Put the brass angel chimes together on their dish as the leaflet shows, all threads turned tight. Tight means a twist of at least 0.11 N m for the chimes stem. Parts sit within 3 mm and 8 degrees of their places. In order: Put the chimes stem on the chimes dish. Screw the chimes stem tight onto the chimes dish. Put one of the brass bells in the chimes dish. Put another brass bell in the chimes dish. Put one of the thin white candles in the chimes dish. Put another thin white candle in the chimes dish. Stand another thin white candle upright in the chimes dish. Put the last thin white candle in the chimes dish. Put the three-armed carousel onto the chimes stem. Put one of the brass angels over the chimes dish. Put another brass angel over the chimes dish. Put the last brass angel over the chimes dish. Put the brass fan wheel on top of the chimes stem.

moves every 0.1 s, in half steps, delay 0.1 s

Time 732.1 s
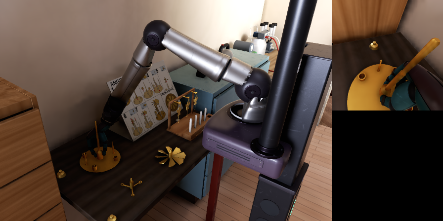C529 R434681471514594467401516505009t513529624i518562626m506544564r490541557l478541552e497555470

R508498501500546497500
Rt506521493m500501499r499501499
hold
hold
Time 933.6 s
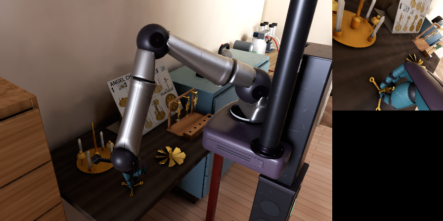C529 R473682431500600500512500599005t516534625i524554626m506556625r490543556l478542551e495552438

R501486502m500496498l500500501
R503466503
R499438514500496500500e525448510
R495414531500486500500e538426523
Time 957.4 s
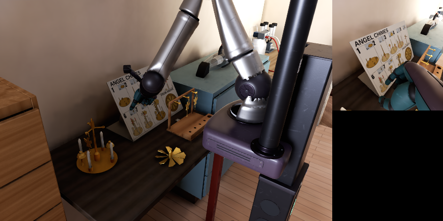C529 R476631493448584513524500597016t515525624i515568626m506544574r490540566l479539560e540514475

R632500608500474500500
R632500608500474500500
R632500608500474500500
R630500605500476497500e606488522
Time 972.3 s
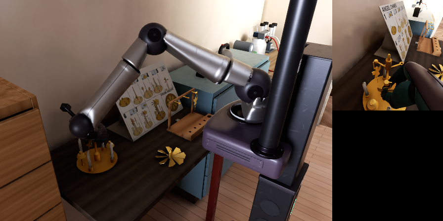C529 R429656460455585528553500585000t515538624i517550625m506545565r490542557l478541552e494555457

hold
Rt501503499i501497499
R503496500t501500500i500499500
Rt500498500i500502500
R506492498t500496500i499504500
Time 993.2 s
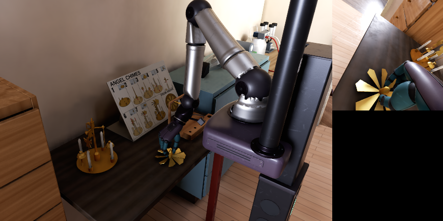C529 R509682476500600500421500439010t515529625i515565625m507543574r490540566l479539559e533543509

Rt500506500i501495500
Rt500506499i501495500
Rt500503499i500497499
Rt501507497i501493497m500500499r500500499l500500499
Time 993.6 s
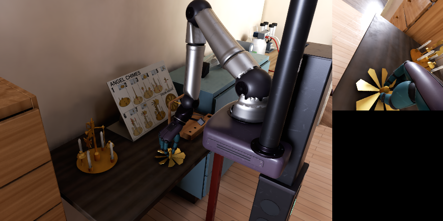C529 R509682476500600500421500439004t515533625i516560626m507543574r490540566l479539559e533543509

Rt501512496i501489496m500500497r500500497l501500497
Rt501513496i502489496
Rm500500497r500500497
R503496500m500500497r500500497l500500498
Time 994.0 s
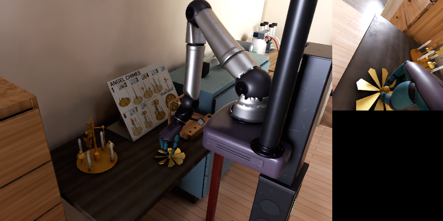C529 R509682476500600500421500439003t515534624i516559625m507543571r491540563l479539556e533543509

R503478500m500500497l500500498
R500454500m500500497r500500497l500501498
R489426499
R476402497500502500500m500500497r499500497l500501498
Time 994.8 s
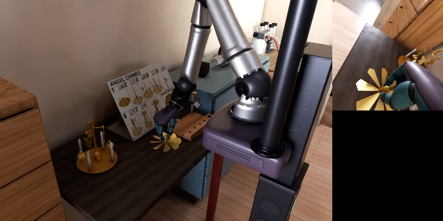C529 R503659476500600500420500440003t515534624i516559625m507544565r490541557l478541552e540524494

R441338493m500501498r499501499l500501499
R439340494499508498500
R431346491499508498500
R417356490499510498500r500502499
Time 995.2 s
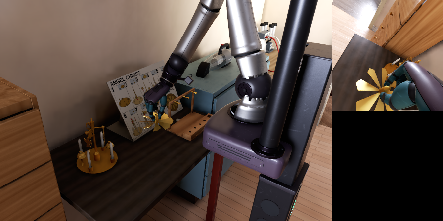C529 R493634475500600500418500443003t515534624i516559625m507545563r490542556l478542551e550508470

R392384488500512500500
R368416487500514500500
R348454486500516500500
R338486484498516501500
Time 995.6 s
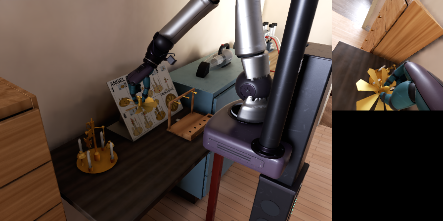C529 R476616473500600501415501448003t515534624i516559625m507545562r490543556l478542551e555504460

R335516484498516501500
R340536483498516501500e386554527
R355548485500514503500
R373554488500514503500
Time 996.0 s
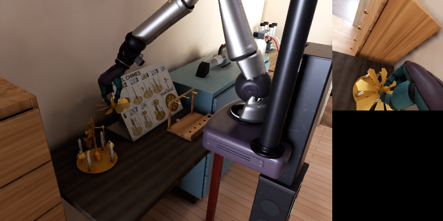C529 R447620470501600500410501456003t515534624i516560625m507545562r490543556l478542551e535512464

R401548490
R428538493501508502500
R458524497
Rt502512497
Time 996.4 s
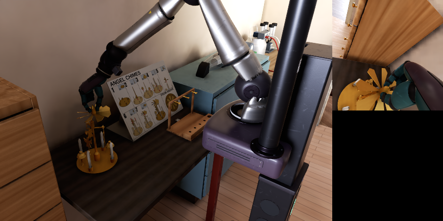C529 R434626469501600500409501460003t515534624i516560625m507545562r490543556l478542551e525519464

hold
hold
hold
hold
R503502500498500501500
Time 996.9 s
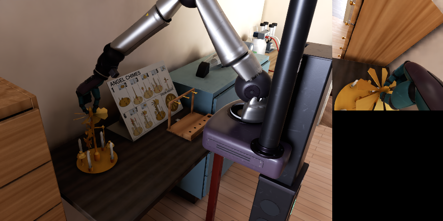C529 R432627469500600501408500460003t516534625i516560625m507545562r490543556l478542551e523520464

R503506500
R504508502
R504508502
R504508502
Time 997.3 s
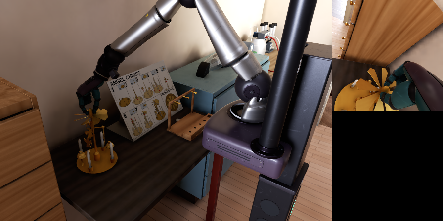C529 R432628469500600500408500460003t516534625i516560625m507545562r490543556l478542551e522521465

R503510500
R503512500
R503514500
R503514500
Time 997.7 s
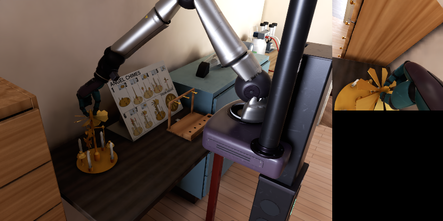C529 R432630469500600500408500460003t516534625i516560625m507545562r490543556l478542551e521522465

R503514500
R503514500
R503514500
R503510500
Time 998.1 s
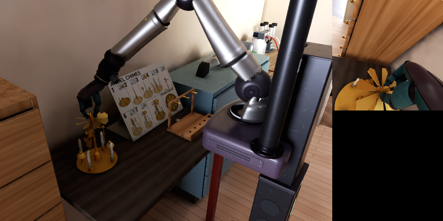C529 R432633469500600500408500460003t516534625i516560625m507545562r490543556l478542551e520523466

hold
hold
R503498500
hold
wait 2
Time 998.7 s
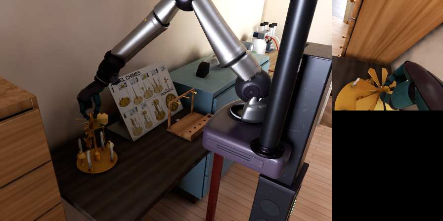C529 R432633469500600500408500460003t516534625i516560625m507545562r490543556l478542551e520523467

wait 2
Rt501508497i500492497
R503496500t500503499i500497499
Rt500499500i500501500
R503492500t500497500i500503500
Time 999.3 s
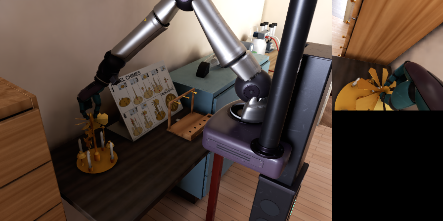C529 R432633469500600500408500460005t515533625i516561625m507545562r490543556l478542551e520523467

R503478500t500495500i500505500
R506462500t500482500i500517500m500499505r500498504l501498503
R514444501t500478500i500521500m500499504l500499503
R525432502m500498508r500498507l501498505
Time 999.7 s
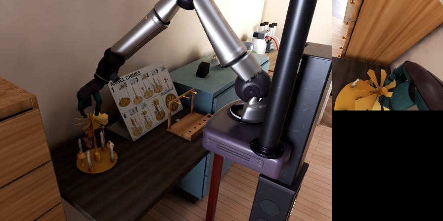C529 R432630469500600500408500460021t515522625i516572625m507544565r490542558l478541552e521522466

R542416503m499500506r500500504l500499503
R558406503m499500506r500500502
R565404505r500500502l500500502
R562412505i499500500m500500502r500500502
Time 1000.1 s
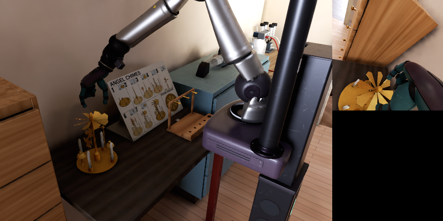C529 R438617469500600500408500460040t515509625i516584625m506543572r490541562l478540556e529515461

R551430504
R539448503500500500500r500500502l500500502
R525466502
hold
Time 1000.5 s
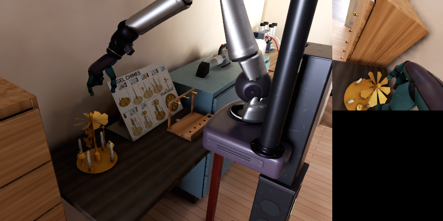C529 R446606470499600500408499461040t515509625i515584625m506543574r490541565l478540559e541508457

Rr500499501l501499501
hold
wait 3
R506498500
hold
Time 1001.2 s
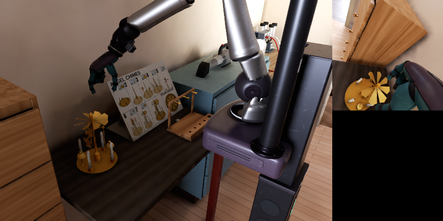C529 R446605470499600500408500461040t515509625i515584625m506543574r490540566l479539560e541508457

hold
hold
hold
hold
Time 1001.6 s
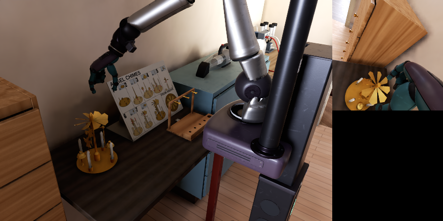C529 R447605470499600500408500461040t515509625i515584625m506543574r490540566l479539560e542508456

hold
hold
hold
hold
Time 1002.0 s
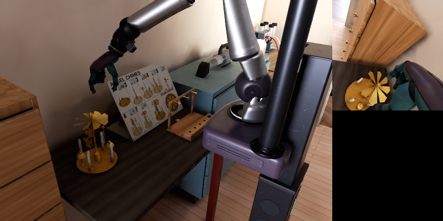C529 R447605470499600500408500461040t515509625i515584625m506543574r490540566l479539560e542508456

done
